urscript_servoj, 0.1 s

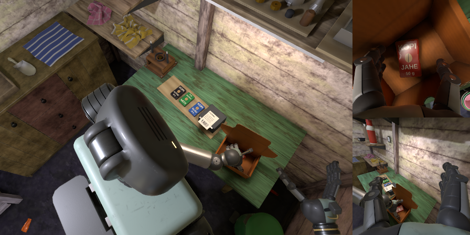R joints -1 37 36 127 -72 21 139, 477 -243 535, 53 85 -7, 84 -51 19, 126, tips 0 -75 145, 23 74 147, 0 74 147, -23 74 147. L joints 11 -6 -51 72 32 -64 92, 509 -64 37, 42 -1 -91, -28 -95 -12, 118, tips 0 68 146, 23 -63 148, 0 -68 147, -23 -68 147. Torso joints 910. Base. Camera 83 -133 1212, 22 35 -91, 83 -56 -1
servoj([-0.0230, 0.6443, 0.6199, 2.2128, -1.2536, 0.3659, 2.4217]) # right
rq_move(0) # right
set_thumb([0.000, -0.075, 0.145]) # right
set_index([0.023, 0.074, 0.147]) # right
set_middle([0.000, 0.074, 0.147]) # right
set_ring([-0.023, 0.074, 0.147]) # right
servoj([0.1992, -0.1019, -0.8897, 1.2612, 0.5616, -1.1128, 1.6142]) # left
rq_move(17) # left
set_thumb([0.000, 0.068, 0.146]) # left
set_index([0.023, -0.063, 0.148]) # left
set_middle([0.000, -0.068, 0.147]) # left
set_ring([-0.023, -0.068, 0.147]) # left
set_torso([0.910])
set_base([0.000, 0.000, 0.0000])

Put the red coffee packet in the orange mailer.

servoj([-0.0234, 0.6440, 0.6206, 2.2138, -1.2537, 0.3659, 2.4220]) # right
servoj([0.2022, -0.0869, -0.9223, 1.3102, 0.6025, -1.1551, 1.5990]) # left
rq_move(0) # left
set_thumb([0.000, 0.075, 0.142]) # left
set_index([0.023, -0.080, 0.142]) # left
set_middle([0.000, -0.069, 0.147]) # left
set_ring([-0.023, -0.070, 0.147]) # left
set_base([0.000, 0.000, -0.0002])
